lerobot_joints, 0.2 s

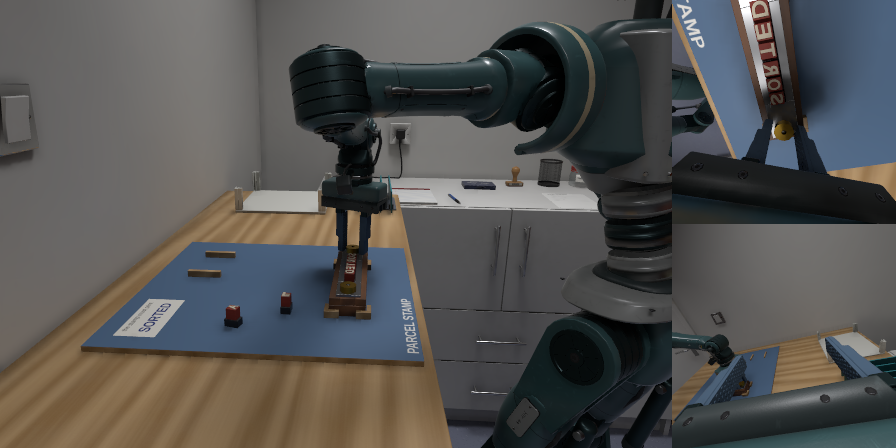R joints 26 18 -20 139 -126 63 1, 400 -2 318, 49 87 -7, 87 -49 -4, 110. L joints 28 91 -46 132 -102 76 165, 295 359 58, 1 0 -100, 84 54 1, 32. Torso joints 456. Base. Camera -451 830 363, 83 -48 -29, -50 -87 1
{"right_j1.pos": 25.7, "right_j2.pos": 17.8, "right_j3.pos": -20.0, "right_j4.pos": 138.9, "right_j5.pos": -126.2, "right_j6.pos": 62.5, "right_j7.pos": 1.0, "right_grip.pos": 100, "left_j1.pos": 27.9, "left_j2.pos": 91.4, "left_j3.pos": -45.9, "left_j4.pos": 131.7, "left_j5.pos": -101.6, "left_j6.pos": 75.7, "left_j7.pos": 165.1, "left_grip.pos": 29, "t1.pos": 455.7, "forward.pos": 0.0, "left.pos": 0.0, "turn_left.pos": 0.0}

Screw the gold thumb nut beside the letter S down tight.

{"right_j1.pos": 25.7, "right_j2.pos": 17.8, "right_j3.pos": -20.0, "right_j4.pos": 138.9, "right_j5.pos": -126.2, "right_j6.pos": 62.5, "right_j7.pos": 1.0, "right_grip.pos": 100, "left_j1.pos": 27.8, "left_j2.pos": 91.4, "left_j3.pos": -45.8, "left_j4.pos": 131.6, "left_j5.pos": -101.6, "left_j6.pos": 75.7, "left_j7.pos": 166.9, "left_grip.pos": 29, "t1.pos": 455.7, "forward.pos": 0.0, "left.pos": -0.1, "turn_left.pos": 0.0}
